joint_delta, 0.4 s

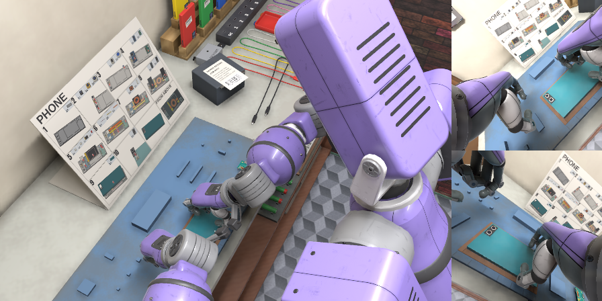R joints 72 30 -78 125 16 -98 82, 413 -24 43, 0 0 -100, 100 0 0, 25, tips 17 19 106, 16 74 107, 6 44 74, -10 40 66. L joints 81 57 -77 134 33 -74 65, 426 128 82, 0 1 -100, -97 24 0, 15, tips 17 -25 107, 17 -67 108, 6 -44 75, -10 -41 66. Torso joints 444. Base. Camera 91 491 1057, 29 -56 -78, -88 -47 0

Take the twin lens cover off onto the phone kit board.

R500500500500500500500501t500500500i500500500m500499500r500500500 L462510485491455539498498t500498500i500500500m500500499r500501500 B500500500
